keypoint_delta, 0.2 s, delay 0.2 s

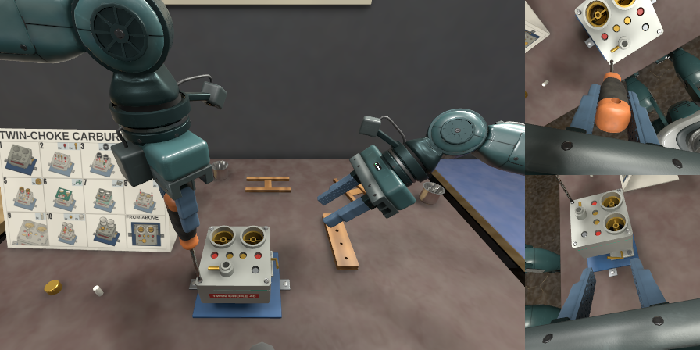R 117 300 299, -72 70 1, 0 -1 100, 43. L -106 229 220, -1 100 0, 69 0 -72, 31. Base. Head 0 37. Camera 519, 0 60 80, 100 0 0

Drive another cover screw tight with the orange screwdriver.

R500500500 L499504498460500519539500485 B500500500
